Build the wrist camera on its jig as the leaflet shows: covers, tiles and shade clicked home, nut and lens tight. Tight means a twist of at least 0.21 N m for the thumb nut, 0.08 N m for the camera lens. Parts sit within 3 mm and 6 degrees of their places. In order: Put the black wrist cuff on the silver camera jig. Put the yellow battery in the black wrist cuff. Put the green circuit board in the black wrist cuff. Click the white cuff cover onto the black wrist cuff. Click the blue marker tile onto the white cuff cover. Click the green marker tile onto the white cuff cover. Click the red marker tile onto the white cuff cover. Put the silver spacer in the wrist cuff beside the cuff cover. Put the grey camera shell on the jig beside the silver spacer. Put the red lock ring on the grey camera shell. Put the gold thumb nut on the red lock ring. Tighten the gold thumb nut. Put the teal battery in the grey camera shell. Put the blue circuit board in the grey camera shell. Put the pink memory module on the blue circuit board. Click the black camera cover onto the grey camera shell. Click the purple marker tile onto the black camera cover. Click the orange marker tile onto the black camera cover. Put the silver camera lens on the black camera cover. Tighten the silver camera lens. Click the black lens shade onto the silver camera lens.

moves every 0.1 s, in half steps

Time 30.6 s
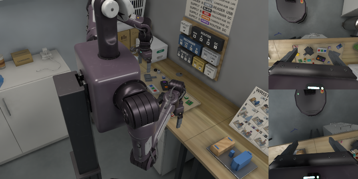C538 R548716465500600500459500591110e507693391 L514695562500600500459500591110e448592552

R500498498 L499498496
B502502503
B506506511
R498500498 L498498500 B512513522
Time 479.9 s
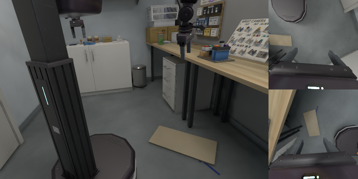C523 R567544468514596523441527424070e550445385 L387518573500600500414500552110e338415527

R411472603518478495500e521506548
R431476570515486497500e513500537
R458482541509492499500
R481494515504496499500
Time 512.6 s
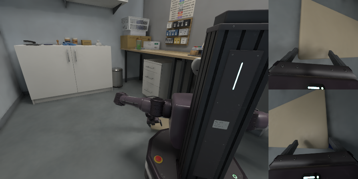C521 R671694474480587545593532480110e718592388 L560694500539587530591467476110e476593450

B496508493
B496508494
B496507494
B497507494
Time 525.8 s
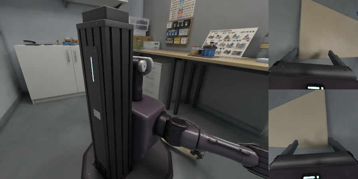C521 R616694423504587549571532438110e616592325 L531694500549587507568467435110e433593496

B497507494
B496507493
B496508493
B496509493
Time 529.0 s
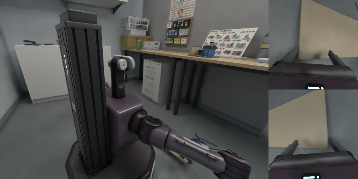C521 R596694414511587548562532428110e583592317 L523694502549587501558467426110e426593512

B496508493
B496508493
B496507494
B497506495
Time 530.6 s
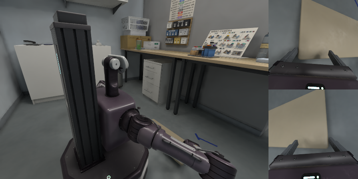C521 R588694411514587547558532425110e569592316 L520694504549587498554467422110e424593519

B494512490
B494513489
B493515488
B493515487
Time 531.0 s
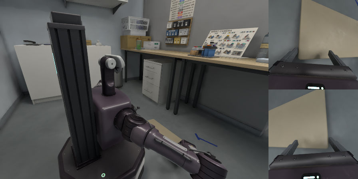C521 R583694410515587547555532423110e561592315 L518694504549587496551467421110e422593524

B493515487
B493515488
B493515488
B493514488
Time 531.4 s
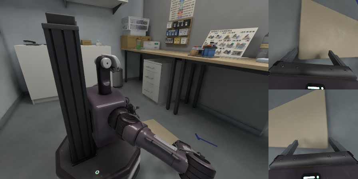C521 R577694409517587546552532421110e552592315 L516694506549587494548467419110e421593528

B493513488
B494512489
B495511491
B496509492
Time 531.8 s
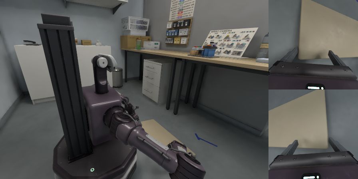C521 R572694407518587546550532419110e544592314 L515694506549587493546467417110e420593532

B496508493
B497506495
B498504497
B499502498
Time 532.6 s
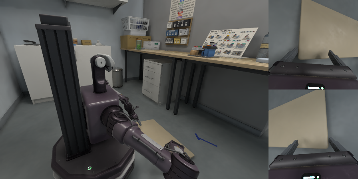C521 R570693407519587545548532418110e539592314 L514693507548587492544467416110e420593535

R497464505 L503466495
R497458505 L503458495
R499454504 L503454495
R497452505 L503452495
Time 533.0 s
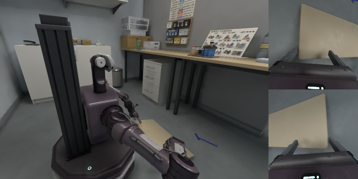C521 R570685407519587545548532418110e537589312 L514685507549587492544467416110e417590534

R497450505 L503450495
R497450505 L503450495
R497450505 L503450495
R497450505 L503450495
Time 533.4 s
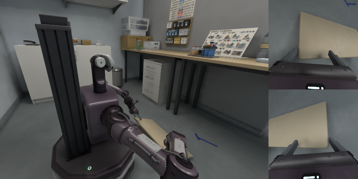C521 R570675407519587545548532418110e535587309 L514675507549587492544467416110e413588534

R497450505 L503450495
R497452505 L503452495
R497454505 L503454495
R497454505 L503454495
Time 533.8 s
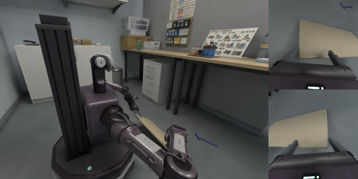C521 R570666407519587545548532418110e533585307 L514666507549587492544467416110e411586534

R497456505 L501456496
R497458505 L501458496
R497462505 L503462497
R497464505 L503464495
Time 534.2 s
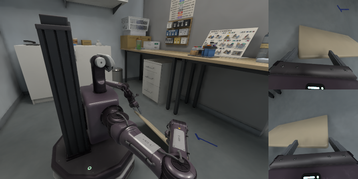C521 R570657407519587545548532418110e532584306 L514657507549587492544467416110e410584534

R497466505 L503466495
R497468505 L503468495
R497472503 L503472495
R497476503 L501474496
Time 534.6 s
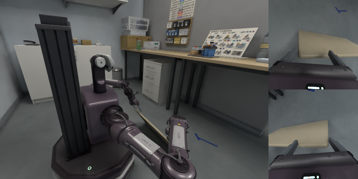C521 R570651407519587545548532418110e532583306 L514651507548587492544467416110e410583533

R497478505 L503478495
R497480505 L503480495
hold
hold
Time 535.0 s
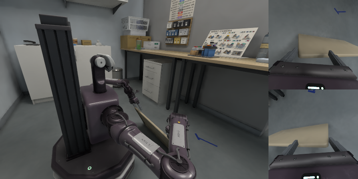C521 R570648407519587545548532418110e532582306 L514648507549587492544467416110e410582533

R497496505
hold
L501494496
R497490503 L501490496
R497486503 L503486495
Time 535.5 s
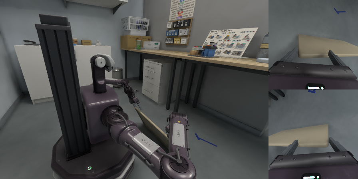C521 R570647407519587545548532418110e532582306 L514647507548587491544467416110e409582533

R497484503 L503482495
R497482505 L503482495
R497482505 L503484495
R497484505 L501486496
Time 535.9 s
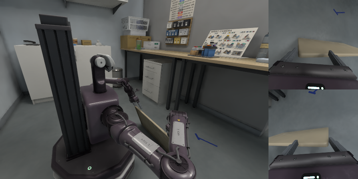C521 R570644407519587545548532418110e532582306 L514644507548587492544467416110e410582533

R497486505 L501486496
R497488505 L503486495
R497488503 L503488495
R497488503 L503488495
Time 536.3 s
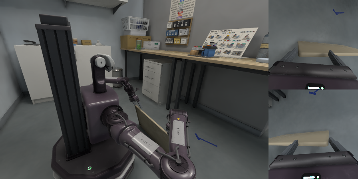C521 R569642407519587545548532418110e532582306 L514642507548587492544467416110e410581533

R497488505 L503488495
R499490504 L503488495
R497490505 L503490495
R497490505 L503490495e498494500
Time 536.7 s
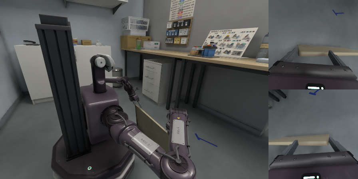C521 R570641407519587545548532418110e532581306 L514641507548587492544467416110e410581533

R497490505 L503490495e500490500
R497490505 L503490495
hold
hold
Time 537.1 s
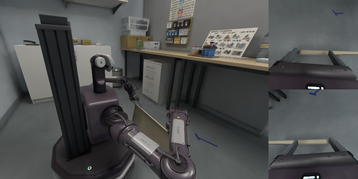C521 R569640407519587545548532418110e532581306 L514640507548587492544467416110e410580533

hold
hold
hold
hold
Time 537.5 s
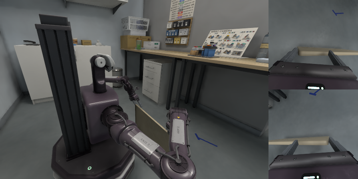C521 R570640407519587545548532418110e532581306 L514640507548587492544467416110e410580533

hold
hold
hold
hold
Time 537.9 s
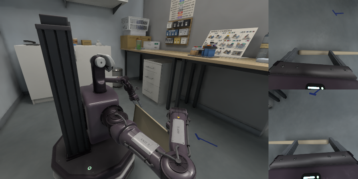C521 R569640407519587545548532418110e532581306 L514640507548587492544467416110e410580533

hold
hold
hold
hold
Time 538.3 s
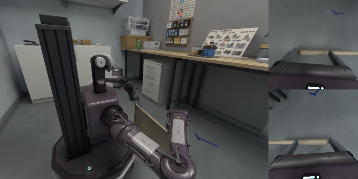C521 R570640407519587545548532418110e532581306 L514640507548587492544467416110e410580533

hold
hold
R499500504 L503500497
R499504504 L505504497
R500506506 L505506497
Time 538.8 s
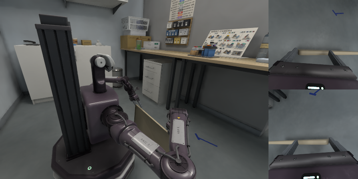C521 R570641407519587545548532418110e532581306 L514641507549587492544467416110e410580533

R501504506 L505504497
R506506509 L513504501
R516504514 L520504505
R521504517e517492516 L527504510
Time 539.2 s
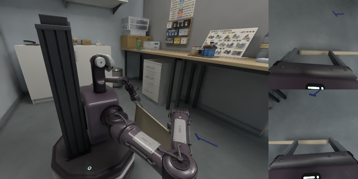C521 R573641409520587545548532418110e534581308 L517641509549587492544468416110e412580534

R526504520 L532506512
R533506525 L537506515
R538508527 L542508518
R545512530 L549512521
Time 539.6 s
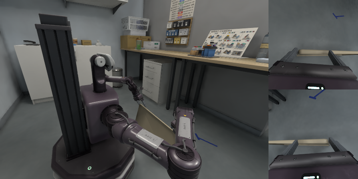C521 R581643413519587545548532418110e539580313 L526643514548587492544468416110e419579535

R547514531 L551516522
R547518531 L551518522
R547520531e526496537 L551522522
R545522530 L551524522
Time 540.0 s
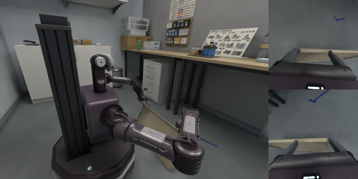C521 R592647419519587545548532418110e545580321 L537647520548587492544467416110e428580536

R545524530 L549526523
R543524530 L547526521
R542528528 L547530521
R542530528 L546532519
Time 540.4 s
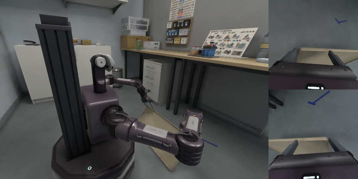C521 R602654425519587545548532418110e550581330 L546654525548587491544467416110e438582535

R540532527 L544534520
R538534527 L542536518
R538538525 L541540516e546512488
R535542524 L539542515
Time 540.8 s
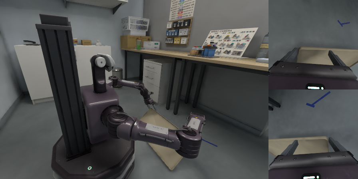C521 R611663430519587545548532418110e554584339 L555663530548587491544467416110e447585533

R533542523 L537544515
R528544522 L535546514
R528546522 L532548512
R526548520 L527548510
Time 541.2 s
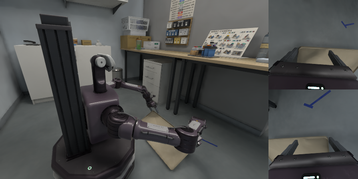C521 R618674434519587546548532418110e556589348 L562674534548587491544467416110e456589529

R523550519 L527550508
R519550516 L525550508
R516548514 L522548505
R514546513 L517546504
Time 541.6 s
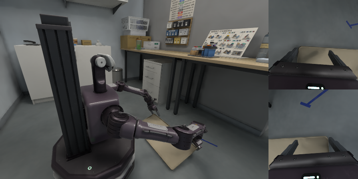C521 R622685436519587545548532418110e556595357 L566685536548587491544467416110e464595525

R511544512 L515546502
R507540511 L513542501
R506536509 L510538499
R504532507 L508532498
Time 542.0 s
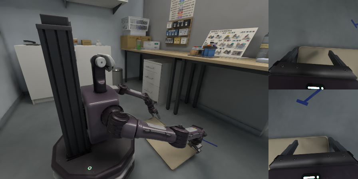C521 R624695437519587546548532418110e555601365 L568695537549587491544467416110e469601520

R501528506 L508528498
R500522506 L506524499
R500520506 L503520497
R499516504 L503516495
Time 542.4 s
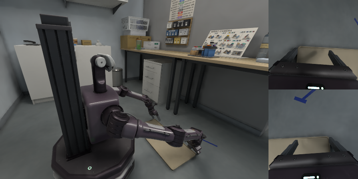C521 R625700438519587546548533419110e554605370 L570700537549587491543466416110e473605516

R500514500 L500514500
R500512500 L500512500
R498512500 L500514498
L497516497
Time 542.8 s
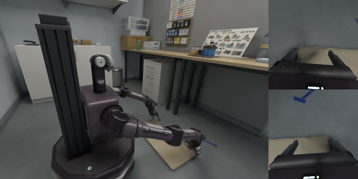C521 R625701438520587546548532418109e553606372 L570701537549587492544467416109e474606514

R496512499
hold
hold
R497504497 L496508499
R499498494 L494500501
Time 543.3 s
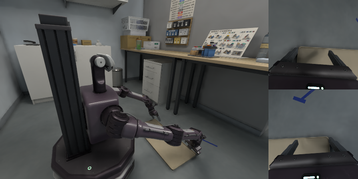C521 R625701438520587545548532418109e553606372 L570701537549587492544468416109e475606514

R502494491 L491496506
R503486487 L490490509
R501472487 L491472506
R495464487500500500500 L486462503500500500500
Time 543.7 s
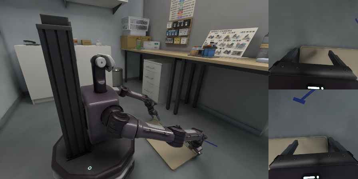C521 R626699436519587546548533419110e554604368 L568699539549587491544467416110e472604517

R479470476491500504500 L468470498502500510500
R466484463480498509460 L450486490504502522460
R460490459476498510460 L443490488505502528460
R459492455473498509460 L441490488505502528460
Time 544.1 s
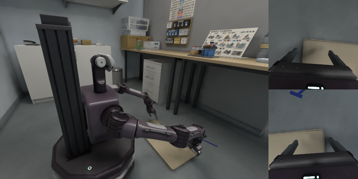C521 R620694429514593535547525416110e556598362 L559695537537593493547475415110e468598522

R459490455473498509500e506470500 L440488491505502528500
R458488455474498511500 L440490491505502528500
R459488455474498511460 L441488488505502528460
R460488457474498511460 L441488488505504528460e513476495
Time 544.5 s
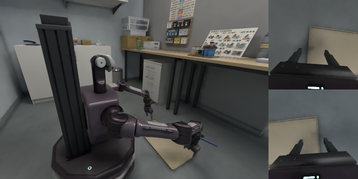C521 R612692420508598519547513413073e557592361 L548693536520598496549486414080e467593523

R458488457474498511462 L442488490505504528460
R460490459476498510500 L446488489505502526473
R477492475485498506500 L465492492504500515500
L487496497501500506500
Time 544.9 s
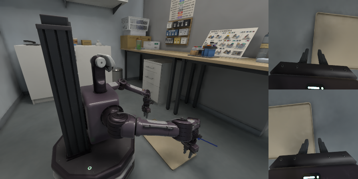C521 R604690411501600501548500412032e557589362 L536690533501600500549499413031e469589523

hold
R498500500
L500500500
hold
hold
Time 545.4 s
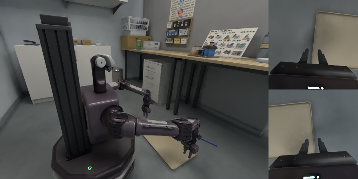C521 R603690411500600500548500412032e557589362 L535690533500600499549499413031e469589523

hold
hold
hold
L500500498
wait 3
R500514500 L500512500
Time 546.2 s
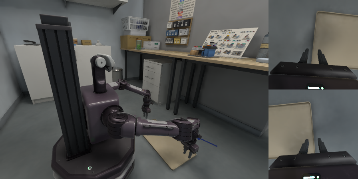C521 R603690411500600500548500412032e557589362 L535691533500600499549499413031e469589522

R500530500 L502528500
R502540500 L502540500
R504540501 L504540499
R502540500 L502538500
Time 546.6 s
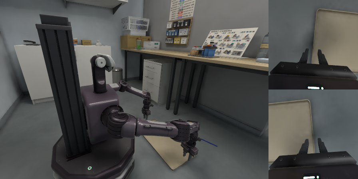C521 R604698411500600500548500412032e557593366 L536699533500600499549499413031e472594520

R502536500 L502534500
R500530500 L502528501
R500524500 L498524500
R500518500 L500520500
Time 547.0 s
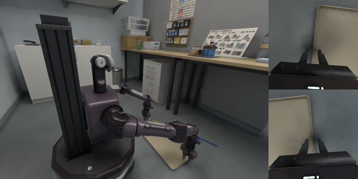C521 R604706411500600500548500412032e556598369 L536705533500600499549499413031e474598517

R498514500 L500516500
R500510500500502500500 L500510498500502500500
R500506500 L500506500
R500504500 L498504500
